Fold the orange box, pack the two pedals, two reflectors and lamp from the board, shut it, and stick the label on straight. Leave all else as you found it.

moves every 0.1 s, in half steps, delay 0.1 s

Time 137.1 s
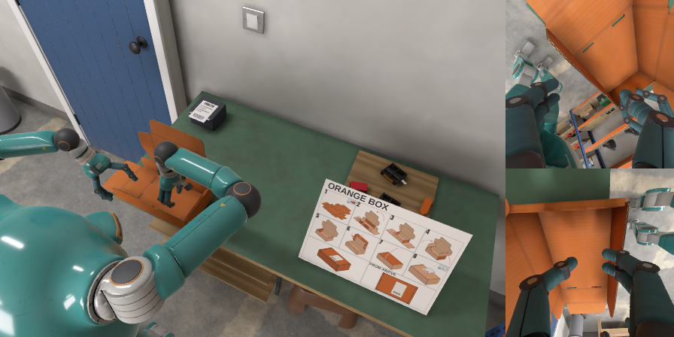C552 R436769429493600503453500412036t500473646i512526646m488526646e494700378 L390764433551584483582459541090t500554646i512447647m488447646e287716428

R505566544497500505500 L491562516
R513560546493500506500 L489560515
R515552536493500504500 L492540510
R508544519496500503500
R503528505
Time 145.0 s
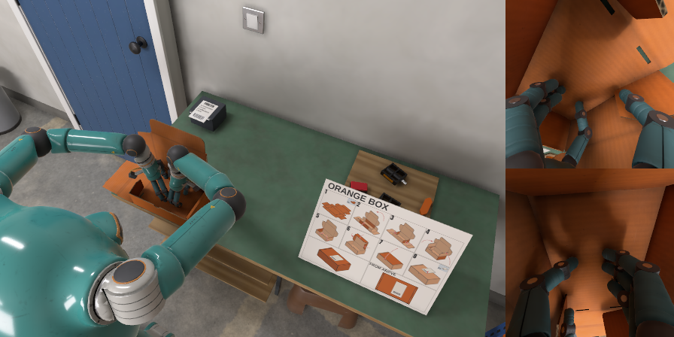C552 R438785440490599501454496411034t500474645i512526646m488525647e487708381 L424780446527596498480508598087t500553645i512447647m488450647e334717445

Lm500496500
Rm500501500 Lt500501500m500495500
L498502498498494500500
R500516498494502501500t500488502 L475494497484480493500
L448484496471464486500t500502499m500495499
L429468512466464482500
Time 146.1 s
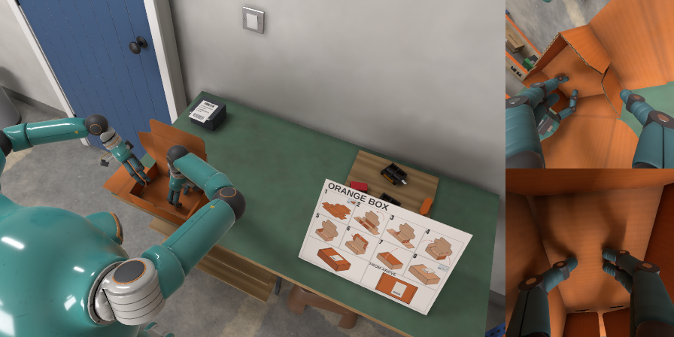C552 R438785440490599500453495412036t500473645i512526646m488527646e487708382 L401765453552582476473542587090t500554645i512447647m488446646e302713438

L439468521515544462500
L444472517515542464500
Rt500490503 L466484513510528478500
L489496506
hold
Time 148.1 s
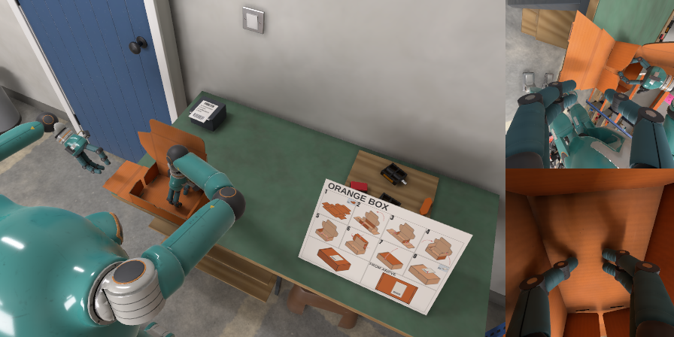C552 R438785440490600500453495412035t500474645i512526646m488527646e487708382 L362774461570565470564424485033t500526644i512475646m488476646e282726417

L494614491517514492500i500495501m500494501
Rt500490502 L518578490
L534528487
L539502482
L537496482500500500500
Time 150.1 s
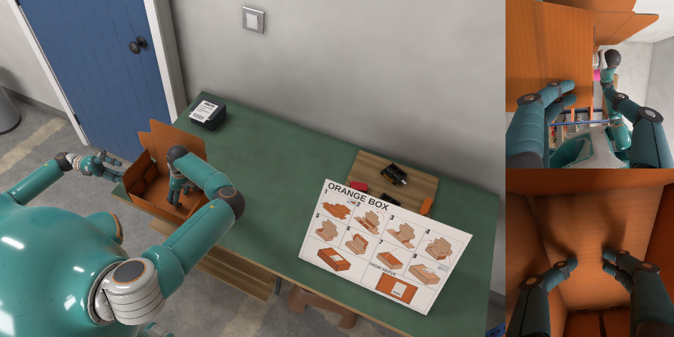C552 R438785440490600500453495412035t500474645i512526646m488527646e487708382 L391754446596485474486401504042t500531646i512470647m488473646e296755398

L507504496500500498500m500497501
hold
L500502502m500496501
L500506502m500496501
L501526504500500502500m500496501
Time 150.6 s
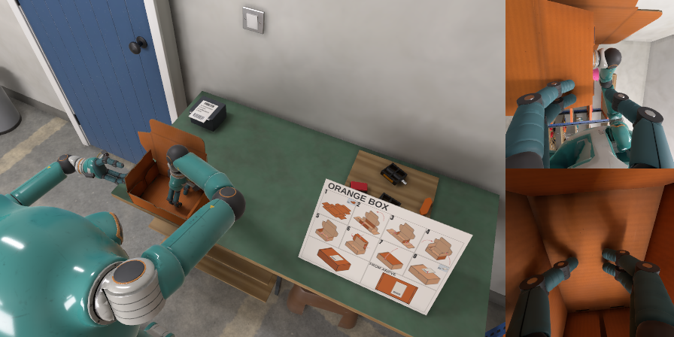C552 R438785440490600500453495412035t500474645i512526646m488527646e487708382 L391754445595484474485401504043t500531646i512470647m488472646e297755397

Rt500490503 L503546504501500506500m500496501
L505550503503500514500
L506542501505500524500
L509524502510500537500
L511506502514502548500
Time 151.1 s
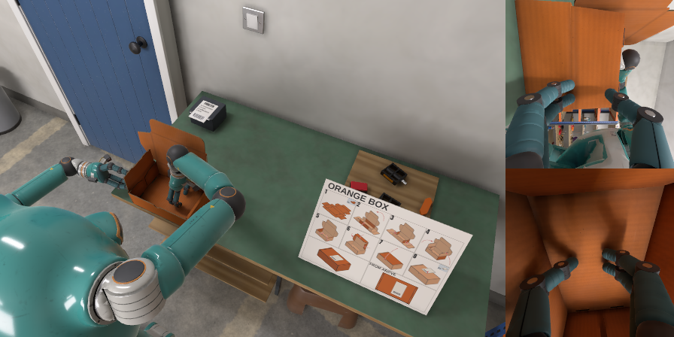C552 R438785440490600500453495412035t500474645i512526646m488527646e487708382 L393765445596502474502400499044t500531646i512470647m488470647e295753399

L513496502515504552500
L514496499514506550500m500501500e471438557
Rt500490502 L516498499514510550500e489438566
L518502498516512550500
L516506499516514550500
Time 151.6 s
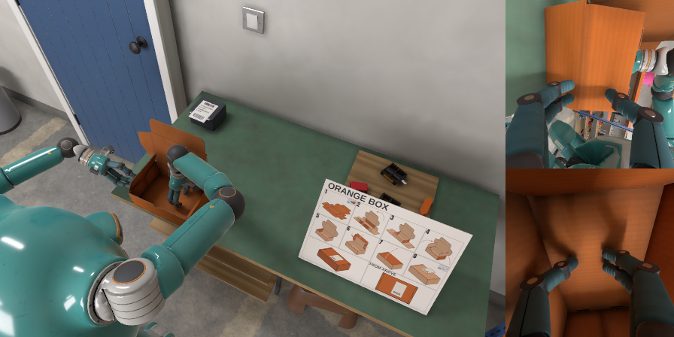C552 R438785440490600500453495412035t500474645i512526646m488527646e486708382 L396766444582549471546413483045t500532646i512470647m488469647e289736416

L516512497516514548500
L514514497516512540500t500498500
L509516496515510532500
L507522496509508525500t500497499
L508526498508506517500
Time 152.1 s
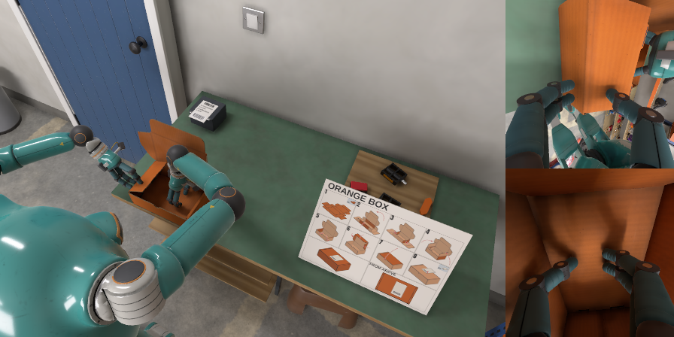C552 R438785440490600500453495412035t500474645i512526646m488527646e486708382 L398770443558577472569436467046t500533646i512470647m488469647e296727428

L506528499504504509500t500496499
L502528500
L500520502t500495500
L500510502
hold
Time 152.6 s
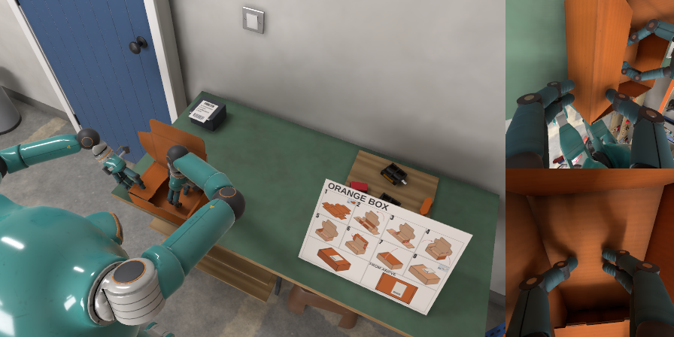C552 R438785440490600500453495412035t500474645i512526646m488527646e486708382 L399775442554579473571439464044t500531646i512470647m488469647e299729429

Lt500497499
hold
L502504500501500504500t500498500i500505500m500505500
Rt500490503 L507510496511502522500t500500501m500506499
L513516493521502545500i500506500m500506500
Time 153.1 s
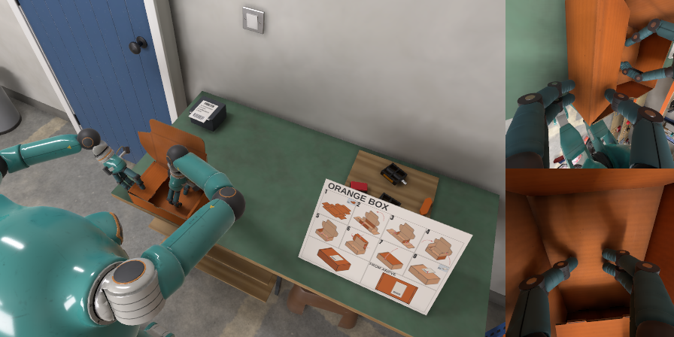C552 R438785440490600500453495412035t500474645i512526646m488527646e486708382 L399776442549584475575445462041t500531645i512473647m488473647e301727431

L515524495526502558500i500506500m500506500
L513532495528500560500t500499500i500506500m500505500
L512532498527500554500i500501500m500506500
L508526498521500543500t500493499i500504499m500504499
R502510498 L504518499511500526500t500482495i500512496m500511496
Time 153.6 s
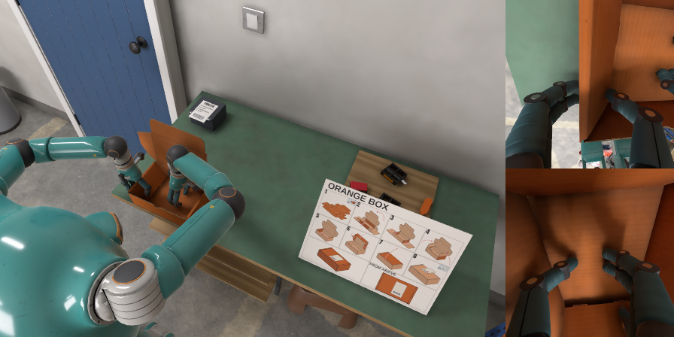C552 R438785440490600500453495412035t500474645i512526646m488527646e486708382 L400782442504600498589495454036t500531646i512478647m488478647e323724441

R502504498 L500512500504500509500t500473490i500520492m500518493
R502504500 L495506503496500491500t500475490i500520492m500519492
L495500503489500478500t500479492i500521493m500520493
Rt500493501 L491498504485500475500i500519493
Rt500494501 L491498504487502476500t500479491
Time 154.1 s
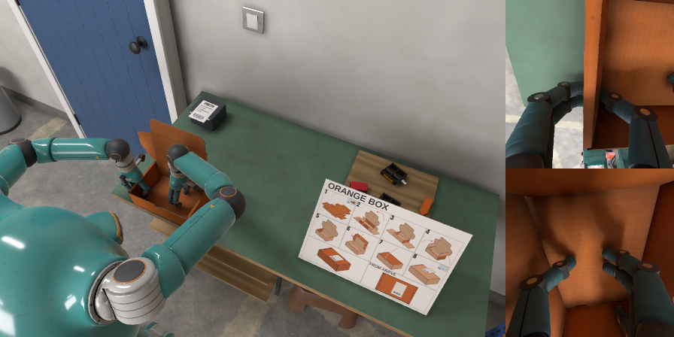C552 R438785440490599499453494412038t500471646i512526646m488527646e487708382 L399783443511599494588487455012t500518643i512488644m488489643e318725439

Rt500495500 L495498503490502482500t500479491i500516494m500515495
Rt500496500 L496498503493500487500i500515495m500513496
Rt500497500 Lt500483492
Lt500482491m500513495
Rt500498501 Lt500480491i500515494m500513495
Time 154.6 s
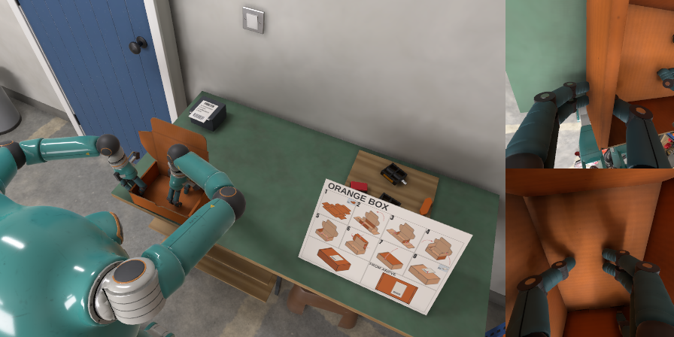C552 R438785440490599499453494412039t500470645i512526646m488527646e487708382 L398783443521597489587477456004t500515643i512493644m488494643e312725438

Rt500499501
Lt500479490
Rt500499501
Rt500500501
hold
Lt500479489i500516492m500514493
L500500498
Rt500501500
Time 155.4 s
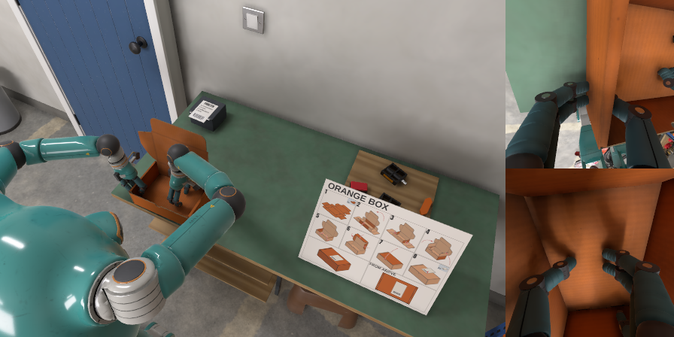C552 R438785440490599499453494412037t500472646i512526646m488527646e487708382 L398783443521597489587477456004t500514644i512493644m488493644e312725438

hold
hold
Re499514496
Re496532491
Re495546487
R497506496e491552484
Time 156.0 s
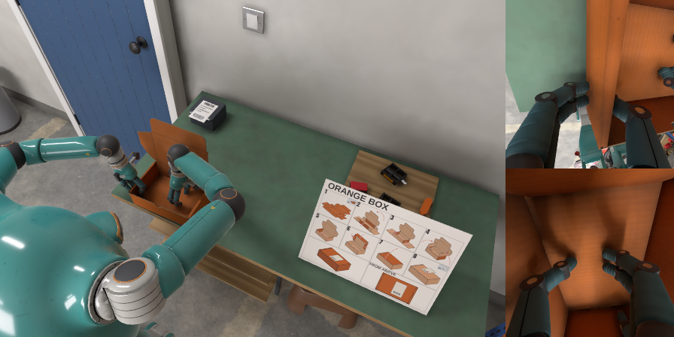C552 R438785440490599499453494412037t500472646i512526646m488527646e486713380 L398783443521597489587477456004t500514644i512493644m488494644e312725438

Re489554484
Rt500501499e485550485
Re487540486
hold
hold
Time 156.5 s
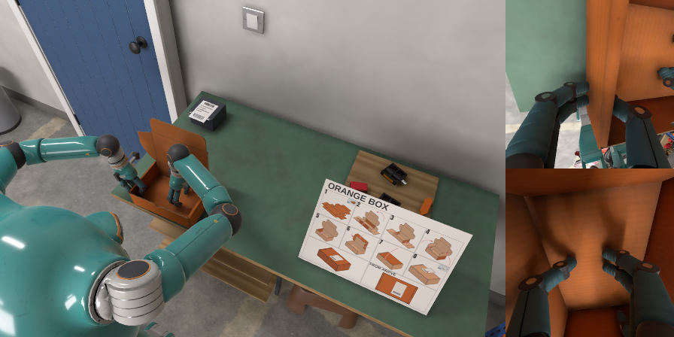C552 R438785440490599499453494412037t500472645i512526646m488527646e483723377 L398783443521597489587477456004t500514644i512493644m488494644e312725438

Rt500502500
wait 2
R504506491496498503500t500507500i500492500m500492500 L509502496511500504500
R513508483t500511500i500489500m500489500 L521504492522500508500
R530508478t500511500i500493500m500490500 L540504486528498509500
R546508474498502500500t500506499i500495499m500496499 L555504481528498509500
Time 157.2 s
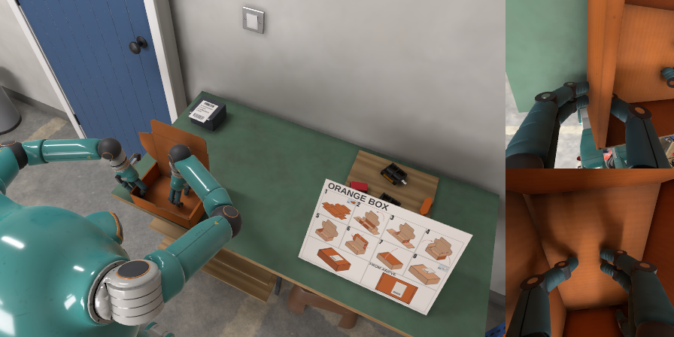C552 R440785438489599498454493412024t500478645i512519647m488519647e486723375 L400783442517599499587485454004t500514643i512493645m488493644e318726439

R561506471t500515494i500488496m500489496 L572506473524500507500
R573504467t500523489i500480492m500482492 L583506469517500505500
R580486463506500499500t500523489i500481492m500482492 L589506466509500504500
R578462464516498497500t500512495i500489496m500488496 L587506464504502501500
R556440472530486508500t500486508i500511505m500511506 L581506465i500518491m500515494e582516483
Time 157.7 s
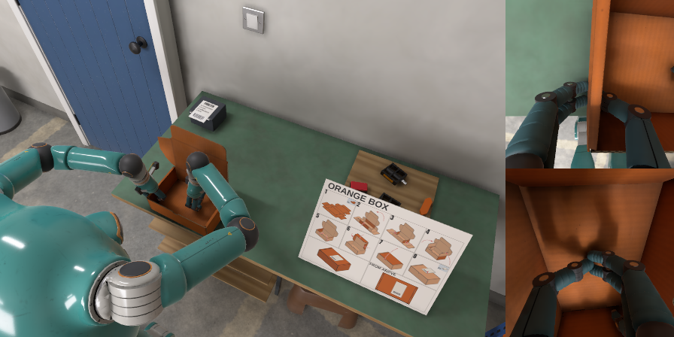C552 R458783430490599501453496412000t500498638i512504642m488504641e501721362 L420784435511598515588497452003t500513643i512492645m488492644e342730439

R528424486547472519500 L571506469e574512481
R497422507560464526500m500510504 L554506477500500500500e556506485
R477432525569462529500 L536506487e536502489
R467456537568466525500 L517506494
R466474544567472519500 L505506497
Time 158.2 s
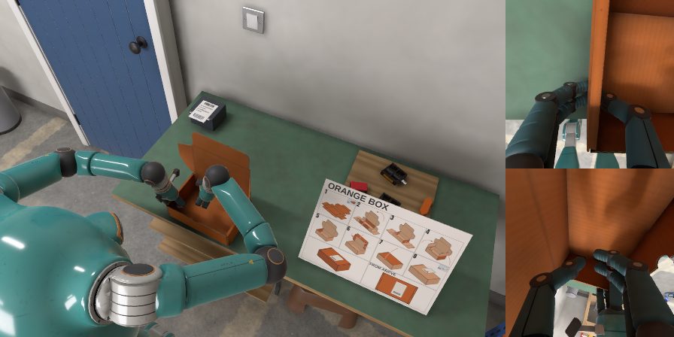C552 R460765432466584543475536410013t500485646i512514646m488515647e513721339 L435784429512598515587497452003t500513643i512492645m488492644e355731435

R467484548566474515500
R465488548564476514500
R457496550553482512500
R446506548540488508500
R457514531523494503500
